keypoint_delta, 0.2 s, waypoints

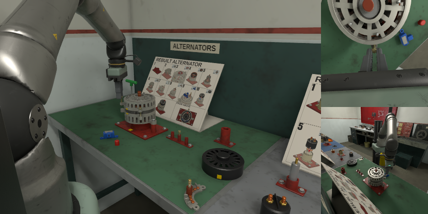R -174 261 916, 0 100 0, -14 0 -99, 9. Base. Camera 404, 0 32 95, 100 1 0

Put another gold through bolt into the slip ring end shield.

R500506500499499492501499508 B500500500
